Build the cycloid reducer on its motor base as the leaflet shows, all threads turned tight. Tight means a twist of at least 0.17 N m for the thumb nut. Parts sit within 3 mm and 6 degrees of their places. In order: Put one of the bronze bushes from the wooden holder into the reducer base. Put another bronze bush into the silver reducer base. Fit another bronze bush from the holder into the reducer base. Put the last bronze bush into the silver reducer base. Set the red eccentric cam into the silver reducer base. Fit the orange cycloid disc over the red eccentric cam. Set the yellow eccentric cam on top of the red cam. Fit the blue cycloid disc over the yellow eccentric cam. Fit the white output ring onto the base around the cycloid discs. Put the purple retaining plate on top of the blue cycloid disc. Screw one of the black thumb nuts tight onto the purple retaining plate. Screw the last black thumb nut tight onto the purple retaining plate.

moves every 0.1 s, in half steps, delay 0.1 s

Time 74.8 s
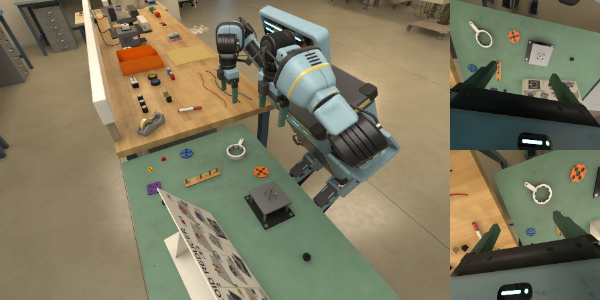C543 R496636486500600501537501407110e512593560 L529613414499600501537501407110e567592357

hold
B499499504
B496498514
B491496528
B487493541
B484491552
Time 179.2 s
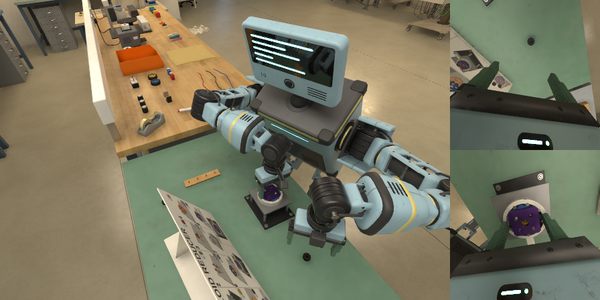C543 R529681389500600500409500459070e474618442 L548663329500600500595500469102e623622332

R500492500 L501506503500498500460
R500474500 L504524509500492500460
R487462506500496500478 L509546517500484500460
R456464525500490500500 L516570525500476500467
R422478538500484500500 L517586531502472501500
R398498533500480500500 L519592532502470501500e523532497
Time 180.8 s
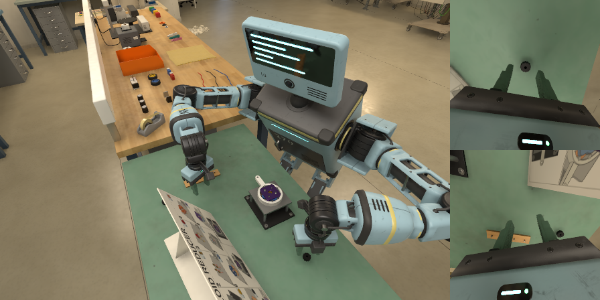C543 R463681396500600500435500424048e450628472 L554691338500600500600500501048e630633331

R385518496500478500500
R385524496499478502500
R397528494499480502500
R427534495499484502500
R456532496499490502500
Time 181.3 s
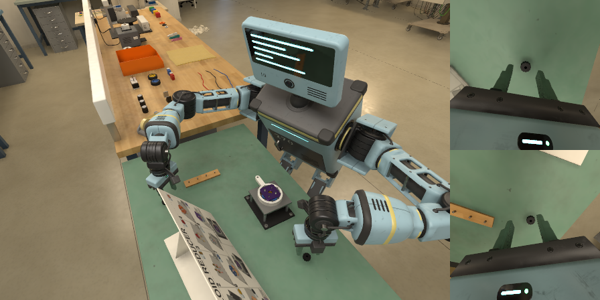C543 R432687396501600500451500413048e449635470 L553691338500600500600500501048e630633331

R480518498
hold
hold
hold
hold
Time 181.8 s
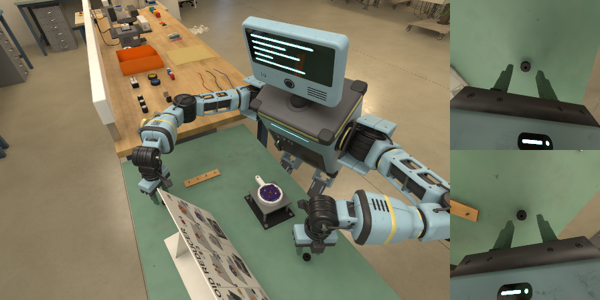C543 R426691396500600500455500411048e449637469 L553691338500600500600500501048e630633331

L501516498502498501500
L501532498502496501500
L504538498
L503534499
L501520498
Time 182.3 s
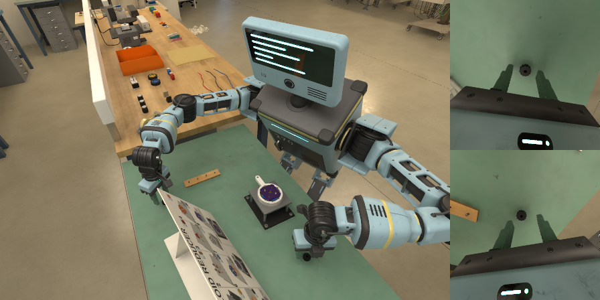C543 R426691396500600500455500411048e449637469 L554698337500600500600500503048e630635330

L500508500500500500466
hold
hold
hold
hold
